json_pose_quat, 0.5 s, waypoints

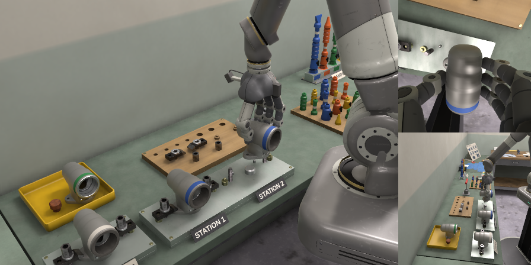R 376 -222 972, -1 0 -100, -24 -97 0, 58, tips 0 -43 175, 30 35 178, 0 39 178, -30 40 178. Camera 28 748 1567, 42 -76 -50, -89 -46 -5
{"arm": {"position": [0.376, -0.222, 0.972], "rotation": [0.002, 0.993, -0.122, -0.003], "gripper": 0.058, "thumb": [0.000, -0.043, 0.175], "index": [0.030, 0.035, 0.178], "middle": [0.000, 0.039, 0.178], "ring": [-0.030, 0.040, 0.178]}}

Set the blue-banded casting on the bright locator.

{"arm": {"position": [0.389, -0.194, 0.943], "rotation": [-0.003, 0.979, -0.204, -0.002], "gripper": 0.043, "thumb": [0.000, -0.016, 0.169], "index": [0.030, 0.022, 0.175], "middle": [0.000, 0.024, 0.175], "ring": [-0.030, 0.025, 0.176]}}
